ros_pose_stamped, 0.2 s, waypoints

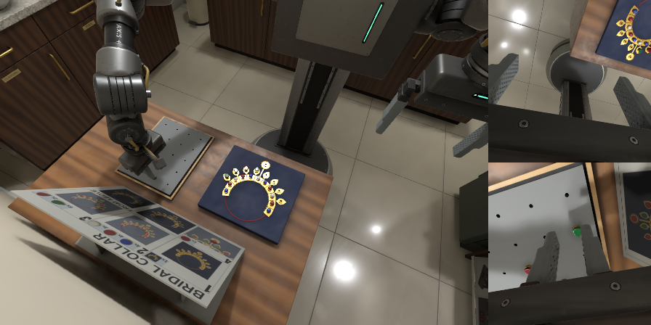R 601 -358 70, -1 1 -100, 99 -13 -1, 26. L 500 180 383, 0 0 -100, 0 -100 0, 110. Base. Camera 826 -6 679, -49 -17 -85, -37 93 3
right_pose: {position: {x: 0.6013, y: -0.3584, z: 0.0698}, orientation: {x: -0.752, y: -0.660, z: 0.001, w: 0.004}}
right_gripper: {position: 0.0263}
left_pose: {position: {x: 0.5003, y: 0.1796, z: 0.3827}, orientation: {x: -1.000, y: 0.000, z: 0.001, w: 0.000}}
left_gripper: {position: 0.1100}
base: {forward: 0.0000, left: 0.0000, turn_left: 0.000}

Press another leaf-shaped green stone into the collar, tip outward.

right_pose: {position: {x: 0.6075, y: -0.3695, z: 0.0596}, orientation: {x: -0.734, y: -0.679, z: 0.002, w: -0.002}}
left_pose: {position: {x: 0.5000, y: 0.1802, z: 0.3824}, orientation: {x: -1.000, y: 0.000, z: 0.001, w: 0.000}}
